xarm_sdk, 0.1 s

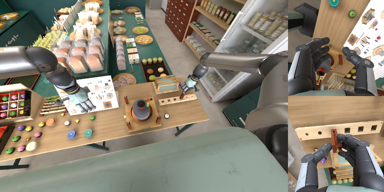R 535 -455 147, 0 8 -100, -1 100 8, 17, tips 0 -17 144, 23 10 146, 0 18 147, -23 11 145. L 447 250 307, -1 0 -100, 94 34 -1, 31, tips 0 25 145, 23 -24 146, 0 -24 146, -23 -23 146. Base. Camera 126 -15 805, 54 -11 -84, -19 -98 0
right.set_servo_cartesian([534.6, -455.1, 146.8, 175.1, 0.1, -179.7])
right.set_gripper_position(117)
right.move_thumb(0.0, -17.1, 144.3)
right.move_index(23.0, 10.2, 145.5)
right.move_middle(0.0, 18.0, 147.1)
right.move_ring(-23.0, 11.0, 145.3)
left.set_servo_cartesian([447.0, 249.6, 307.3, -179.4, 0.0, 110.0])
left.set_gripper_position(210)
left.move_thumb(0.0, 25.0, 144.9)
left.move_index(23.0, -23.6, 146.4)
left.move_middle(0.0, -23.8, 146.4)
left.move_ring(-23.0, -23.4, 146.3)
base.move(0.0, 0.0, 0.0)

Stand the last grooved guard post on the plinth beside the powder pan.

right.set_servo_cartesian([535.9, -448.2, 180.5, 175.2, 0.0, -179.7])
right.set_gripper_position(16)
right.move_thumb(0.0, -13.0, 142.9)
right.move_index(23.0, 10.6, 145.5)
right.move_middle(0.0, 11.3, 145.1)
right.move_ring(-23.0, 11.0, 145.2)
left.set_servo_cartesian([446.5, 249.7, 307.4, -179.4, 0.1, 110.0])
left.set_gripper_position(212)
left.move_thumb(0.0, 25.2, 144.9)
left.move_index(23.0, -23.7, 146.3)
left.move_middle(0.0, -23.9, 146.3)
left.move_ring(-23.0, -22.8, 146.6)
base.move(0.0, -0.1, 0.0)
